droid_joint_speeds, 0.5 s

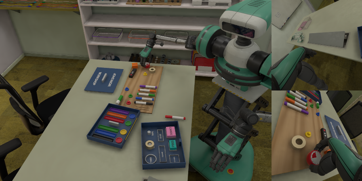R joints -35 43 71 61 89 -80 -80, 120 -727 40, 0 0 -100, 99 13 0, 44, tips 15 16 124, 24 75 125, 7 76 125, -10 40 61, -21 40 55. L joints 71 68 -56 109 61 -72 39, 552 294 246, 1 0 -100, -100 0 -1, 96, tips 15 12 123, 21 -106 124, 4 -106 125, -13 -107 122, -28 -104 102. Torso joints 248. Base. Camera 1216 642 1196, -45 -63 -63, -78 62 -6

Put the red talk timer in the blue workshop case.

[-0.15, -0.17, 0.11, 0.75, -0.02, -0.07, 0.52, 0.69, 0.000, 0.000, 0.000, 0.000, 0.000, 0.000, 0.000, 0.000, 0.000, 0.000, 0.002, -0.006, -0.001, -0.001, -0.004, 0.00, 0.00, 0.00, 0.00, 0.00, 0.00, 0.00, 0.00, 0.000, 0.000, 0.000, 0.000, 0.000, 0.000, 0.000, 0.000, 0.000, 0.000, 0.000, 0.000, 0.000, 0.000, 0.000, 0.001, 0.000, 0.000, 0.000]
